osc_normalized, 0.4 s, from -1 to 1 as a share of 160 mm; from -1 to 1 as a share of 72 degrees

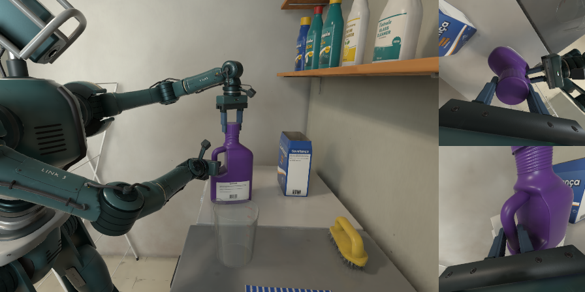R 468 326 154, 33 93 -20, 94 -33 0, 24. L 531 339 292, 1 1 -100, -79 -61 -1, 57. Camera 539 -595 474, -6 96 -26, 100 6 0

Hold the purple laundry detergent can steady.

[0.000, 0.000, 0.000, -0.001, -0.004, -0.001, 0.24, 0.003, -0.065, 0.224, -0.001, 0.000, -0.006, 0.15]
